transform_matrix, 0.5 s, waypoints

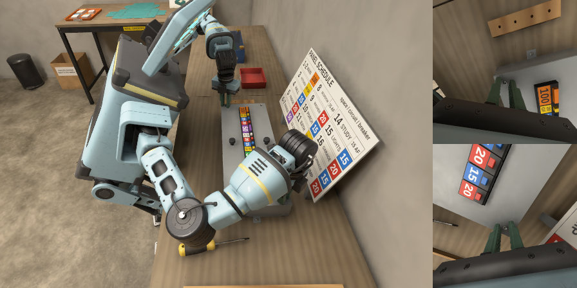R 441 -499 935, 0 1 -100, 88 48 1, 18. L 398 26 935, -1 0 -100, 75 -66 -1, 18. Base. Camera 160 -884 1565, 15 72 -68, 97 -23 -2
right matrix: -0.475 0.880 0.005 0.441 0.880 0.475 0.007 -0.499 0.004 0.007 -1.000 0.935; gripper: 0.018
left matrix: 0.661 0.751 -0.008 0.398 0.751 -0.661 0.003 0.026 -0.003 -0.008 -1.000 0.935; gripper: 0.018
base: 0.000 0.000 0.000

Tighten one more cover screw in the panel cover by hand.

right matrix: 0.022 1.000 0.015 0.443 1.000 -0.022 0.002 -0.501 0.003 0.015 -1.000 0.931; gripper: 0.000
left matrix: 0.943 0.332 -0.003 0.401 0.332 -0.943 0.014 0.027 0.002 -0.015 -1.000 0.933; gripper: 0.000
